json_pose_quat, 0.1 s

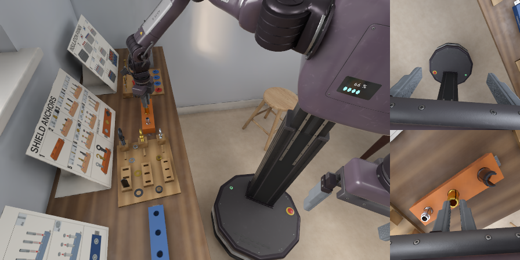R 0 -689 92, 0 0 -100, -100 -10 0, 15. L 375 -19 385, 0 0 -100, 0 -100 0, 110. Base. Camera 593 -226 730, -63 -22 -75, -39 92 5
{"right": {"position": [0.000, -0.689, 0.092], "rotation": [0.001, 0.741, -0.672, 0.000], "gripper": 0.015}, "left": {"position": [0.375, -0.019, 0.385], "rotation": [0.001, -1.000, 0.000, 0.001], "gripper": 0.110}, "base": [0.000, 0.000, 0.000]}

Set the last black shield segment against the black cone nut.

{"right": {"position": [0.023, -0.681, 0.104], "rotation": [0.001, 0.752, -0.659, 0.000], "gripper": 0.020}}
